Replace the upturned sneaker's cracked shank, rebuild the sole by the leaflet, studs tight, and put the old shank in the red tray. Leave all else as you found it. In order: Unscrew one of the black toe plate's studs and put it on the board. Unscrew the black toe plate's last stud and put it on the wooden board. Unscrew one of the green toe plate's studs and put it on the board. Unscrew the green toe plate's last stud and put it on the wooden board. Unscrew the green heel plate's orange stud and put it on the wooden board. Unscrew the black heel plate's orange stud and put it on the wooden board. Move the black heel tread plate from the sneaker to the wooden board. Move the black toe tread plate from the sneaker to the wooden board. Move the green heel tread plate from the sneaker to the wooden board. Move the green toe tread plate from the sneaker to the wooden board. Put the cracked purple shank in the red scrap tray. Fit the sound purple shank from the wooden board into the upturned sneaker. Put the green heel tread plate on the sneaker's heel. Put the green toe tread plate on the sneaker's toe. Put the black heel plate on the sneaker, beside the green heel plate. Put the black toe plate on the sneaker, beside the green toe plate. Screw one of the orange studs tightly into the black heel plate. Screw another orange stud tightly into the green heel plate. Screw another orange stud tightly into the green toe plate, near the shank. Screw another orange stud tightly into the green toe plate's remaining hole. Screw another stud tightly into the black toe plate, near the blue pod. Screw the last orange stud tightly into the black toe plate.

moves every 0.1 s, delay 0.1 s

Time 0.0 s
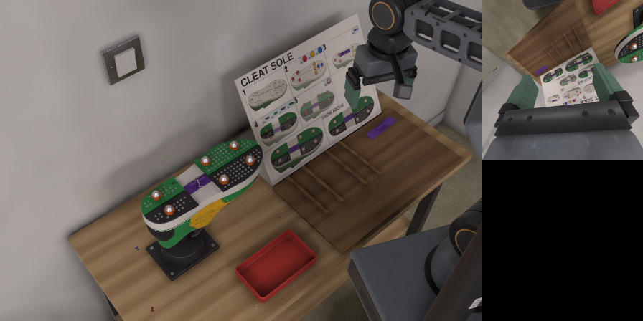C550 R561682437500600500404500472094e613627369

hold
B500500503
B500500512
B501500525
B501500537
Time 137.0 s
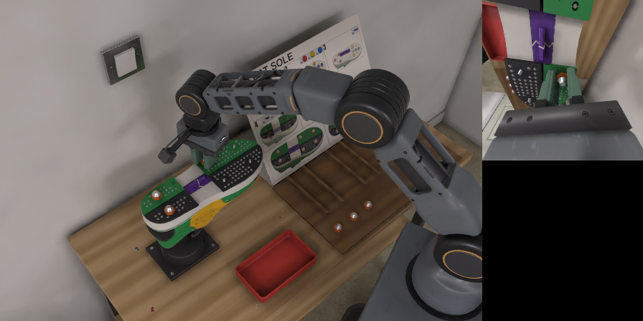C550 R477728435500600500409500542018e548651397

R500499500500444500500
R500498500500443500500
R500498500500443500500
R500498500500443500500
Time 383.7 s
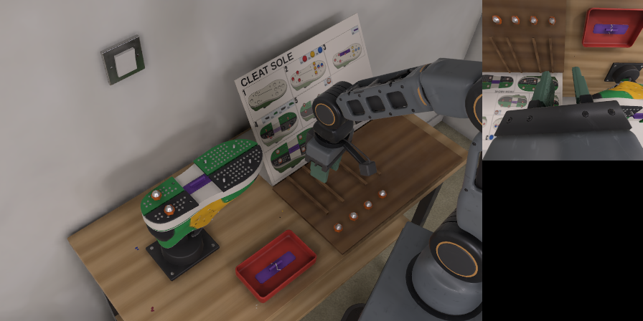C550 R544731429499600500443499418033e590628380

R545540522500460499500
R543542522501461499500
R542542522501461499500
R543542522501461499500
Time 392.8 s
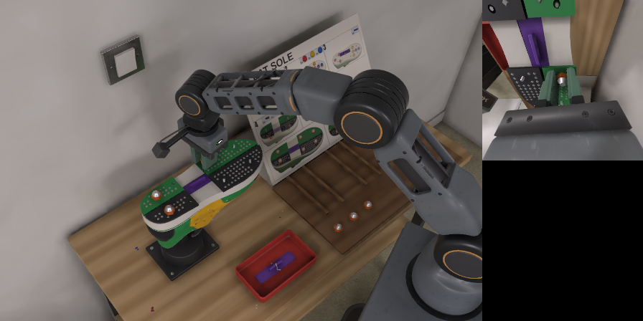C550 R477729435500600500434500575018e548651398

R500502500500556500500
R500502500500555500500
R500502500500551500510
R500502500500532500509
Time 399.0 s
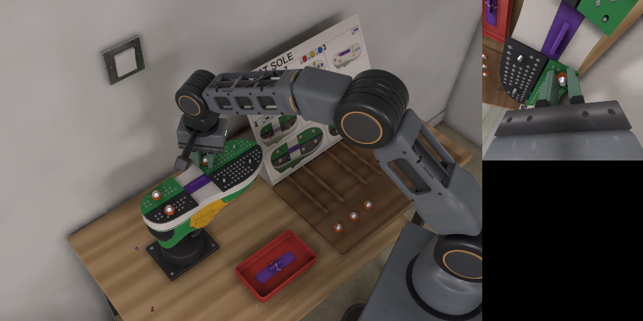C550 R477729435501600500404500527018e548651398

R500500500500557501500
R500500500500556501500
R500500500500556500500
R500500500500557500500
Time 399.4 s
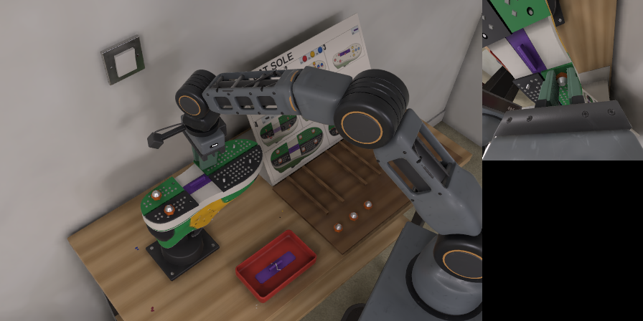C550 R477729435500600500459500591018e548651398

R500500500500557500500
R500500500500543501510
R500500500500520501509
R500500500500505500500
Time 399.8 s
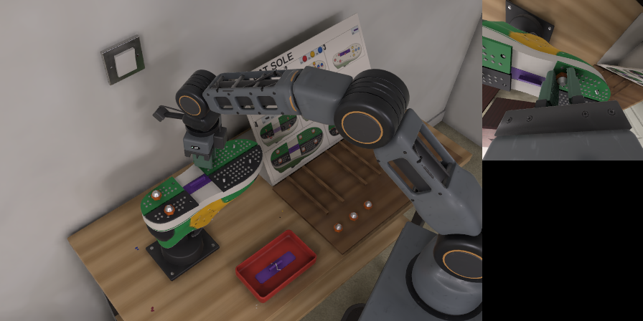C550 R477729435500600500528500596019e548651398

hold
R500500500500487500500
R500500500500464500500
R500499500500448500500
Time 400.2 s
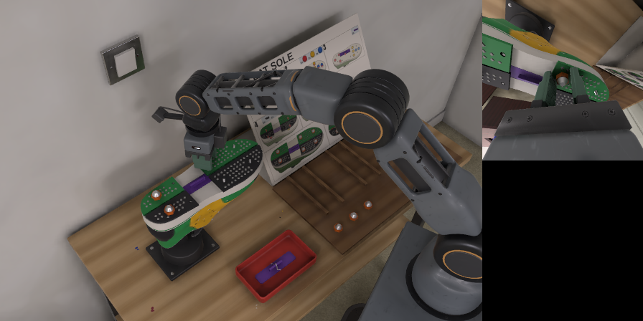C550 R477729435500600500515500599027e548651398

R500500500500443500500
R500500500500443500500
R500500500500444500500
R500500501500444500500
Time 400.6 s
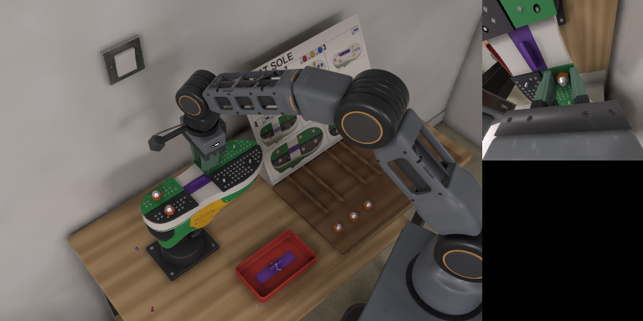C550 R477729435500600500434500575027e548651398

R500500501500444500500
R500500500500443500500
R500500500500443500500
R500500500500443500500
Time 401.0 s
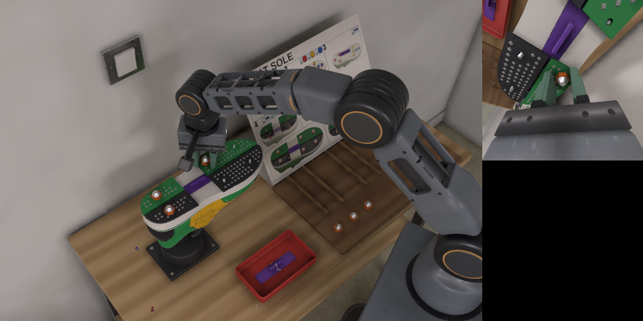C550 R477729435500600500400500498027e548651398

R500500500500443500500
R500500500500443500500
R500500500500444500500
R500500500500444500500
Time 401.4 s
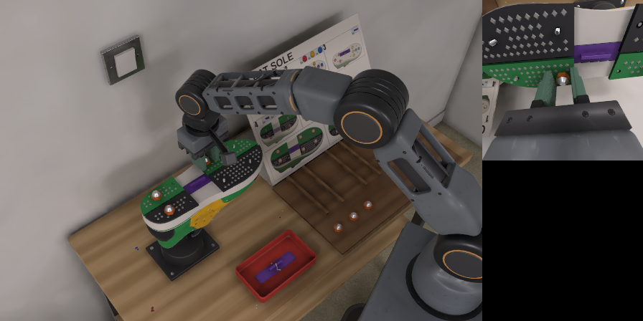C550 R477729435500600500437500422027e548651398

R500500500500443500500
R500500500501443500500
R500500500501443500500
R500499500500444500500
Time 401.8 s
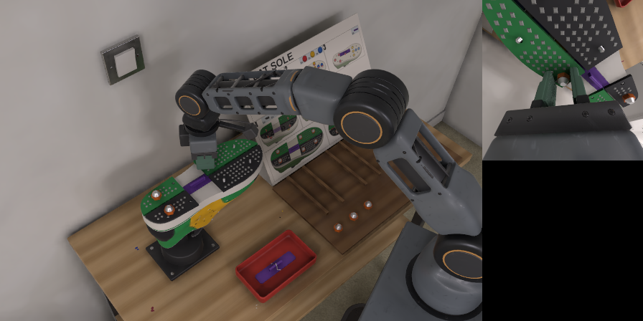C550 R477729435500600500519500402027e548651398

R500499500500444500500
R500500500500443500500
R500500500500443500500
R500500500500443500500
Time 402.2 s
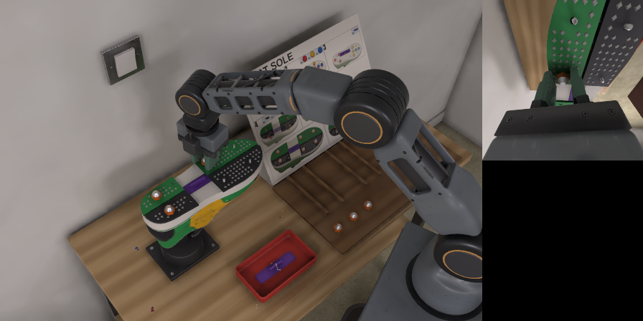C550 R477729435500600500587500452027e548651398

R500500500500443500500
R500500500500457500473
R500500500500480500500
hold
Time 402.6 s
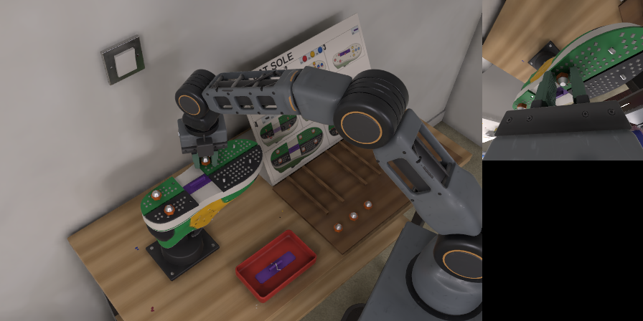C550 R477729435500600500598500520027e548651398

hold
hold
hold
R500500500500513500500
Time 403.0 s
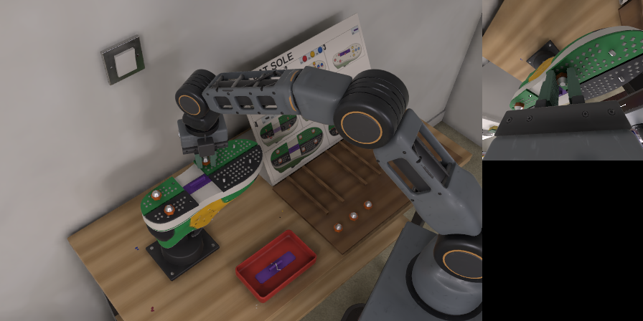C550 R477729435500600500598500522018e548651398

R500500500500536500500
R500500500500552500500
R500500500500556500500
R500500500500557500500
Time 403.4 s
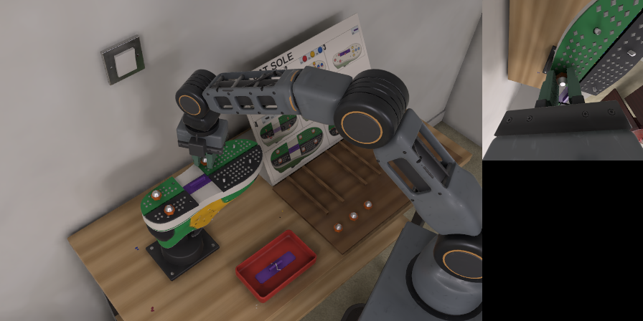C550 R477729435500600500593500464018e548651398

R500500500500557500500
R500500500500556500500
R500500500500557500500
R500500500500557500500
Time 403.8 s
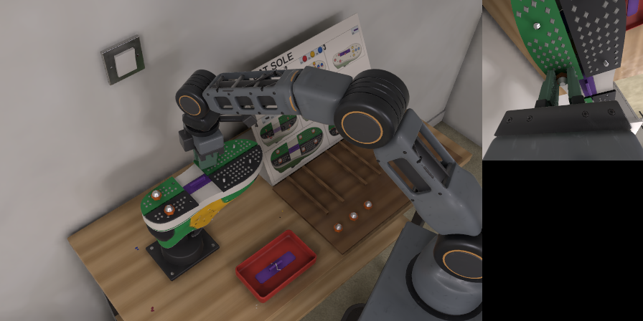C550 R477729435500600500533500406018e548651398

R500500500500557500500
R499500500500557500500
R499500500500556500500
R500500500500556500500
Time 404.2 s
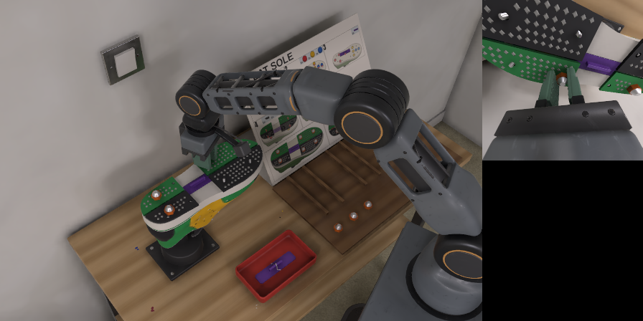C550 R477729435500600500449500414018e548651398

R500500501500557500500
R500500501500557500500
R500500501500556501500
R500500501500557501500
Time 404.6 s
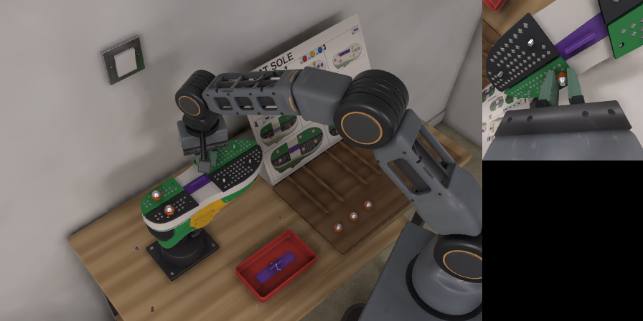C550 R477729435501600500401501484018e548651398

R500500500500557501500
R500500500500556500500
R500500500500556500500
R500500501500557500500
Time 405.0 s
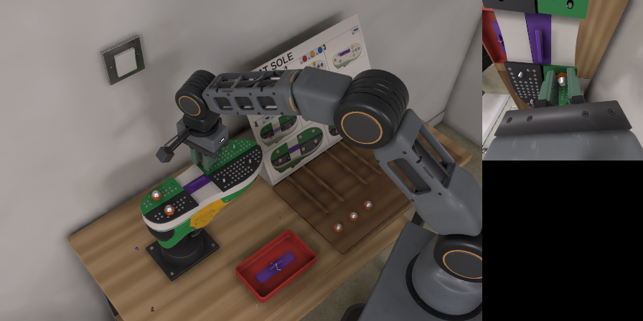C550 R477729435500600500424500565018e548651398

R500500501500557500500
R500500500500557501500
R500500500500557501500
R500500500500543500500
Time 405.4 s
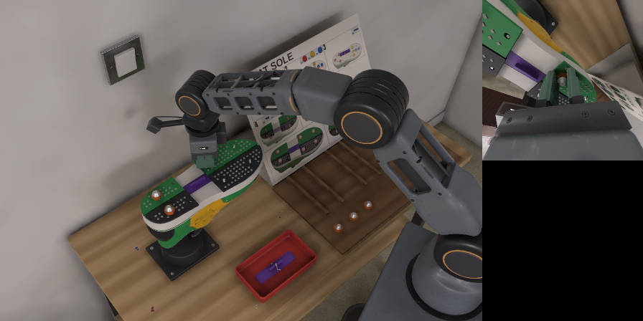C550 R477729435500600500501500600018e548651398

R500500500500520500500
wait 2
R500500500500500500510
R500500500500500500509
hold
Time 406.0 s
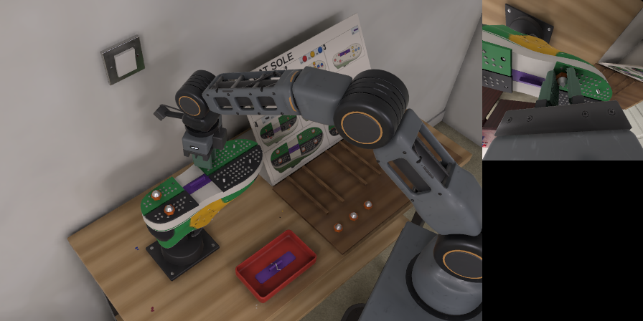C550 R477729435500600500530500595018e548651398

hold
hold
hold
R500500500500496500500
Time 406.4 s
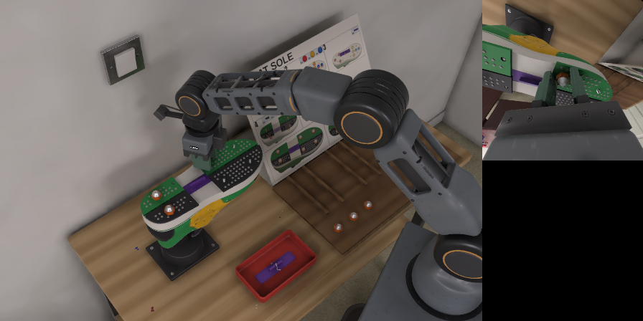C550 R477729435500600500530500595027e548651398

R500500500500476500500
R500500500500455500500
R500500500500445500500
R500500501500443500500
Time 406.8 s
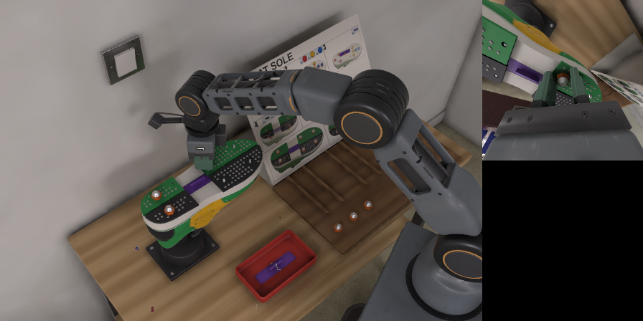C550 R477729435500600500494500600027e548651398

R500500501500443500500
R500500500500443500500
R500499500500444500500
R500499500500444500500
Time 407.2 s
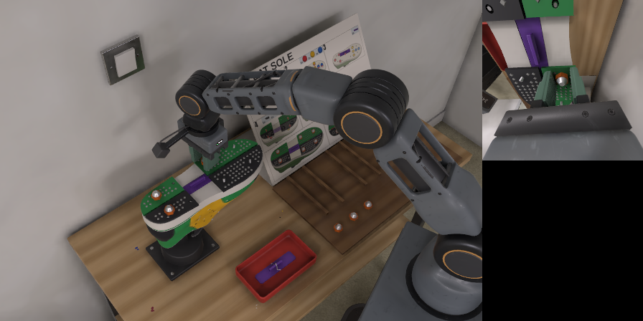C550 R477729435500600500419500559027e548651398

R500500500500443500500
R500500500500443500500
R500500500500444500500
R500500500500444500500
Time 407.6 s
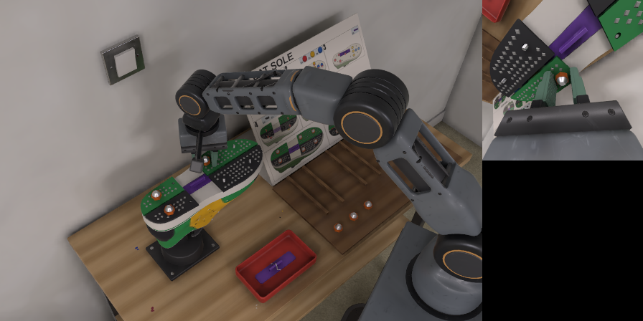C550 R477729435500600500403500477027e548651398

R501500500501443500500
R501500500501443500500
R500500500500444500500
R499500500500444500500
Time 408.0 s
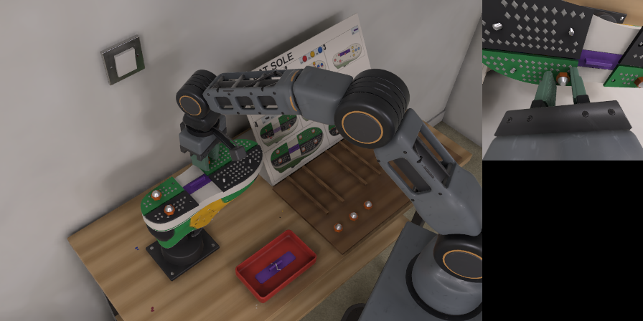C550 R477729435500600500455500410027e548651398

R500500500500443500500
R500500500500443500500
R500500500501444500500
R500500500501444500500
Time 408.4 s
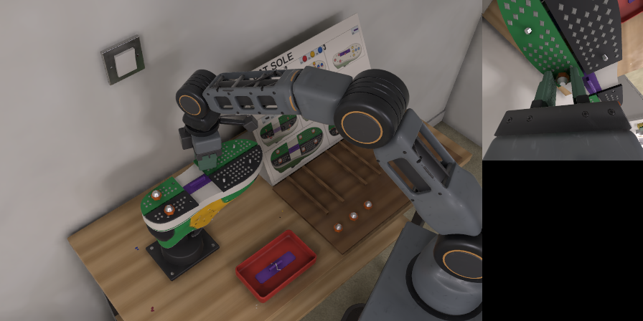C550 R477729435500600499540500408027e548651398

R500500500500443500500
R500500500500443500500
R500500500500443500500
R500499500500448500473
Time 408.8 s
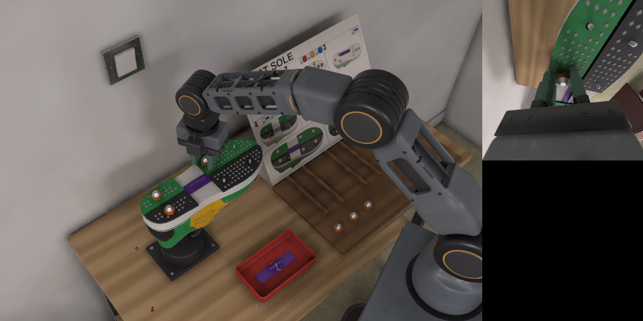C550 R477729435500600500596500472027e548651398

R500500500500468500500
R500500500500489500500
hold
hold
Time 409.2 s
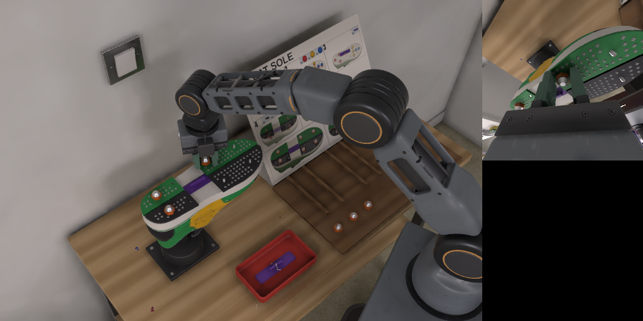C550 R477729435500600500598500522023e548651398

R500500500
R500500500500504500500
R500500500500524500500
R500500500500546500500
